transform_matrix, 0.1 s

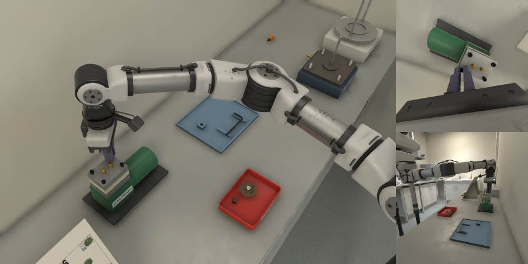R 857 186 146, -1 0 -100, -55 83 0, 8. Base. Camera 379 533 866, 36 -55 -75, -82 -57 3
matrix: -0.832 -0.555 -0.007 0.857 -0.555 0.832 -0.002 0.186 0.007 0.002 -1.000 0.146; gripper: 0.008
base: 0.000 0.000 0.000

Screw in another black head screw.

matrix: -0.986 -0.168 -0.010 0.857 -0.168 0.986 -0.007 0.186 0.011 -0.005 -1.000 0.146; gripper: 0.000
